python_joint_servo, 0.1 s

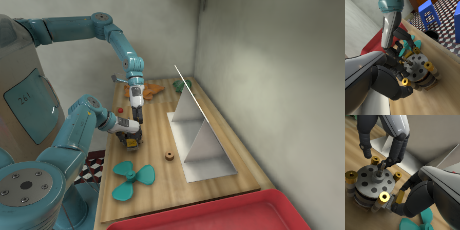R joints 72 36 -94 126 26 -80 99, 422 -67 85, -1 18 -98, 100 0 -1, 19, tips 14 23 124, 16 68 125, 6 45 63. L joints 99 29 -114 98 108 -33 -29, 453 31 112, 0 0 -100, -8 100 0, 23, tips 15 -28 124, 24 -66 125, 7 -66 125. Torso joints 315. Base. Camera 482 -548 547, 16 79 -60, 98 -20 1
right.servo_j([1.254, 0.626, -1.636, 2.191, 0.446, -1.402, 1.724])
right.gripper.move(0.019)
right.move_thumb(0.014, 0.023, 0.124)
right.move_index(0.016, 0.068, 0.125)
right.move_middle(0.006, 0.045, 0.063)
left.servo_j([1.735, 0.508, -1.987, 1.709, 1.882, -0.579, -0.512])
left.gripper.move(0.023)
left.move_thumb(0.015, -0.028, 0.124)
left.move_index(0.024, -0.066, 0.125)
left.move_middle(0.007, -0.066, 0.125)
torso.move(0.315)
base.move(0.000, 0.000, 0.000)

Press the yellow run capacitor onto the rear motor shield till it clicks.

right.servo_j([1.225, 0.651, -1.636, 2.208, 0.386, -1.371, 1.754])
right.gripper.move(0.004)
right.move_thumb(0.016, 0.037, 0.121)
right.move_index(0.017, 0.054, 0.121)
left.servo_j([1.736, 0.507, -1.987, 1.709, 1.881, -0.578, -0.510])
left.move_middle(0.007, -0.067, 0.125)
